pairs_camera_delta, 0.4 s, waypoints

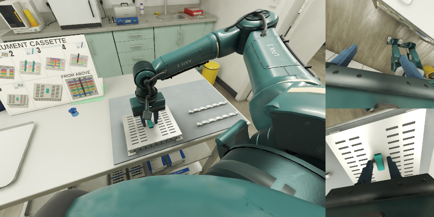R -50 52 507, 0 70 72, -95 23 -22, 36. L -480 169 24, 0 70 72, 81 -42 40, 110. Base. Head -35 46. Camera 464, 0 -70 -72

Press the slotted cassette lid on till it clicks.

R: position x=+0 y=-45 z=-46 rotation rx=-0.1 ry=+0.0 rz=+0.0 | L: position x=+0 y=+0 z=+0 | base forward=+0 left=+0 turn_left=+0.0 | head pan=+0.1 tilt=+0.0
